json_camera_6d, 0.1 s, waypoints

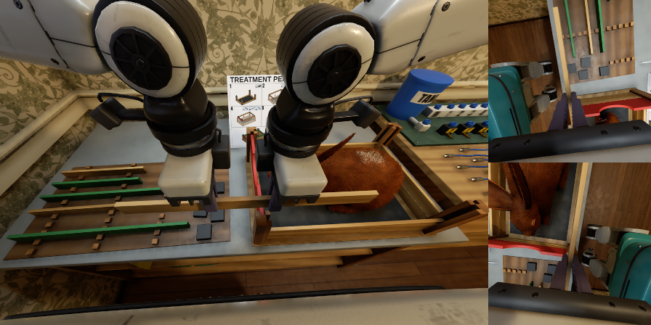R 61 79 333, 0 65 76, 5 76 -65, 12. L -65 78 321, -1 65 76, -5 -76 64, 9. Base. Head -3 50. Camera 1341, 0 -64 -76
{"right": {"position": [0.061, 0.079, 0.333], "rotation": [0.999, -0.038, 0.033, 0.051, 0.762, -0.646], "gripper": 0.012}, "left": {"position": [-0.065, 0.078, 0.321], "rotation": [-0.999, 0.037, -0.038, -0.053, -0.763, 0.644], "gripper": 0.009}, "base": [0.000, 0.000, 0.000], "head": [-0.053, 0.871]}

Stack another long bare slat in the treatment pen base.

{"right": {"position": [0.061, 0.079, 0.333], "rotation": [0.999, -0.035, 0.038, 0.051, 0.766, -0.641], "gripper": 0.002}, "left": {"position": [-0.065, 0.078, 0.321], "rotation": [-0.999, 0.039, -0.035, -0.053, -0.762, 0.646], "gripper": 0.000}, "base": [0.000, 0.000, 0.000], "head": [-0.051, 0.869]}
